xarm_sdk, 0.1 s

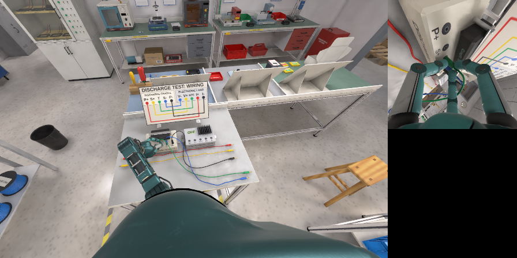R 576 72 82, 58 -59 -55, 43 -35 83, 15, tips 0 -20 153, 13 7 151, -11 6 151. Base. Camera 99 -19 791, 59 -15 -79, -25 -97 0
arm.set_servo_cartesian([575.7, 71.8, 81.9, 123.6, 2.7, 46.4])
arm.set_gripper_position(85)
arm.move_thumb(0.0, -19.5, 152.6)
arm.move_index(12.6, 7.3, 151.0)
arm.move_middle(-11.1, 6.4, 150.6)
base.move(0.0, 0.0, 0.0)

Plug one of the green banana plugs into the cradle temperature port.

arm.set_servo_cartesian([578.3, 71.2, 85.2, 123.1, 2.3, 46.2])
arm.set_gripper_position(193)
arm.move_thumb(0.0, -21.1, 152.6)
arm.move_index(23.0, 13.4, 153.0)
arm.move_middle(-22.6, 12.9, 153.0)
